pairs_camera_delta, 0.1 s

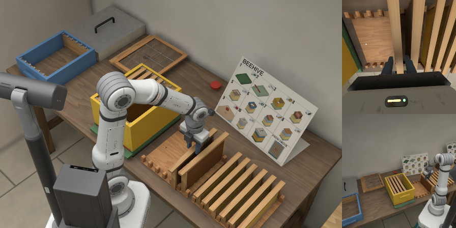R 89 134 1781, 0 68 73, 75 49 -45, 32. Base. Camera 1552, 0 -68 -73

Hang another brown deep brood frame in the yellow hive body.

position x=+1 y=+3 z=+6 rotation rx=+0.2 ry=+0.1 rz=-0.1
